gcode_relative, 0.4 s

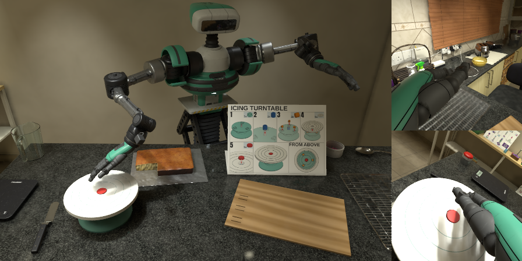R 472 -586 133, 19 -5 -98, -23 -97 1, 25, tips 61 101 76, 27 139 102, 5 143 112, -17 136 106, -42 117 91. L 599 196 388, 55 -38 -74, -78 -56 -29, 27, tips 68 -87 86, 31 -125 114, 6 -134 119, -20 -126 113, -45 -107 98. Base. Camera 1356 -682 787, -80 36 -48, 41 91 0

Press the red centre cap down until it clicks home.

T1 G91 G1 X0.0 Y0.0 Z0.0 A0.0 B0.0 C0.0 S0.2
T1 M100 (thumb) -25.3 -18.9 14.7
T1 M100 (index) 2.1 -18.4 11.8
T1 M100 (middle) 1.1 -87.6 -54.3
T1 M100 (ring) 7.7 -91.9 -48.6
T1 M100 (little) 19.7 -80.2 -33.2
T2 G91 G1 X0.0 Y0.0 Z0.0 A0.0 B0.0 C0.0 S27.5
